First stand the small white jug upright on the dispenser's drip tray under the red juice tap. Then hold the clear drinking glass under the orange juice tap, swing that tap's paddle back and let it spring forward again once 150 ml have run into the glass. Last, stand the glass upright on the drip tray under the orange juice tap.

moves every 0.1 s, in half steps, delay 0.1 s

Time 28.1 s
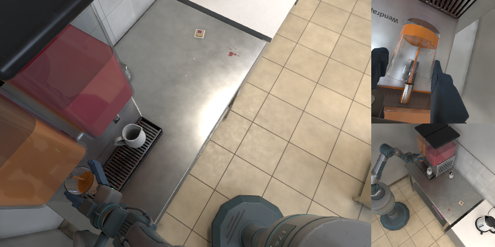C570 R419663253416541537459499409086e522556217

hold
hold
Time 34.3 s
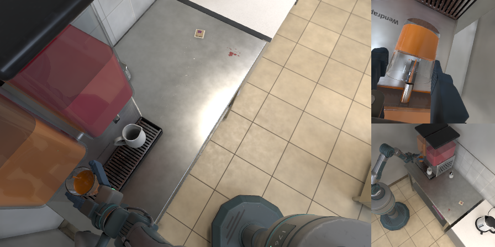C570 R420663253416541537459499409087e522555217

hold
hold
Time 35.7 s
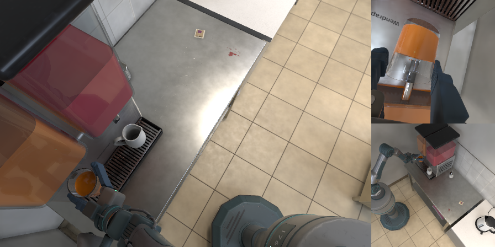C570 R422663252416541536460499408087e523554216

hold
hold
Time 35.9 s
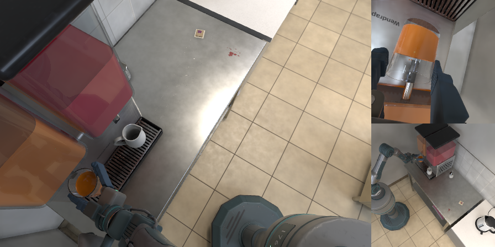C570 R422663252416541536460499408087e523554216

hold
R504510498
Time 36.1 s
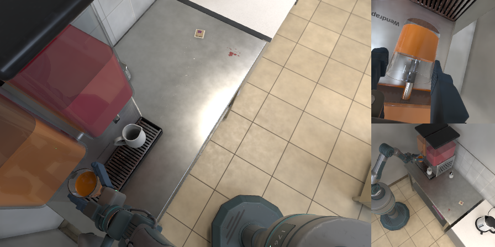C570 R422663252416541536460499408087e523554216

R504526500
R504544500
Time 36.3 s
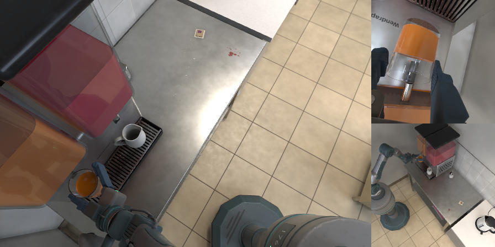C570 R422665251416541536460499408087e523554216

R504552502
R502558502
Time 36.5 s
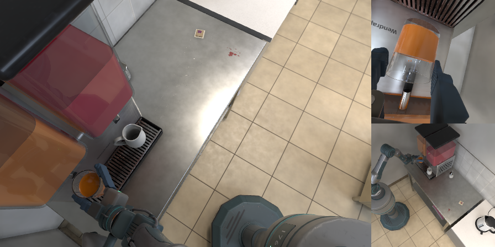C570 R422672251416541536460499408087e519560217

R500558502
R500550502
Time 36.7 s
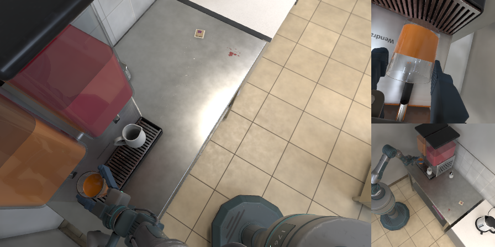C570 R421679252416541536460499408087e515565218

R500540502
R502528502
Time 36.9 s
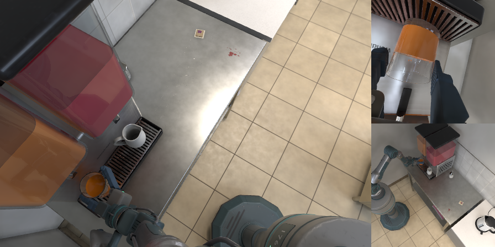C570 R421683252416541536460499408087e514568218

R504516502
R504506500
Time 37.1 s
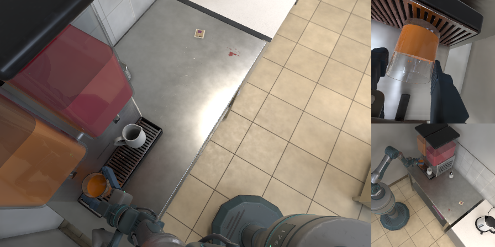C570 R421686252416541536460499408087e513571219

R504498500
hold
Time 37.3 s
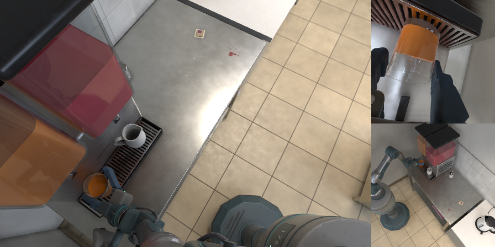C570 R421687252416541536460499408087e512572219

hold
R504498500502500500510
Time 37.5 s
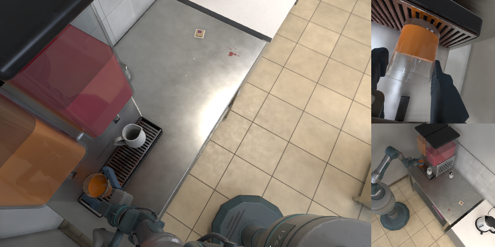C570 R421687252416541536460499408087e512572219

hold
R510496495
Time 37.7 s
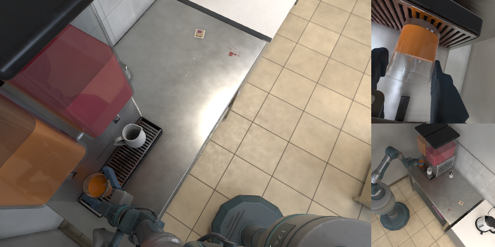C570 R421687252416541536460499408090e512572219

R523496487
R546494477
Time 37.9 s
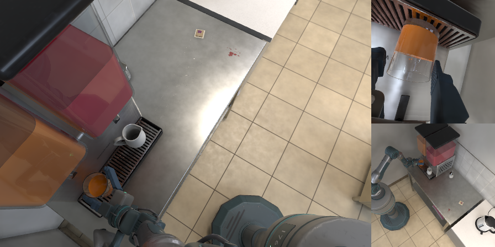C570 R423686251416541536460499408090e512571218

R570490468
R584480463
